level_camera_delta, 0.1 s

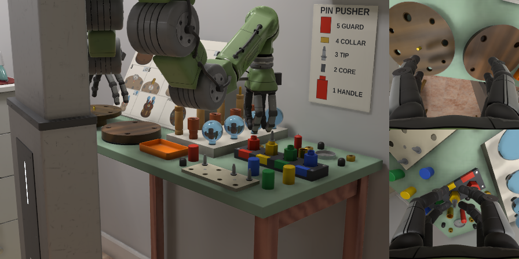R 166 344 1362, 0 100 0, -21 0 98, 17, tips 18 -17 147, 18 16 147, -18 16 146, -18 -16 147. L -283 339 1710, 0 100 0, 77 0 -64, 126, tips 18 74 147, 18 -74 147, -18 -74 147, -18 74 147. Base. Camera 448, 0 25 97, 100 0 0

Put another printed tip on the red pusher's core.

R454515488500500501499t500500500i500501500m500500500r500500500 L500500500500500500500
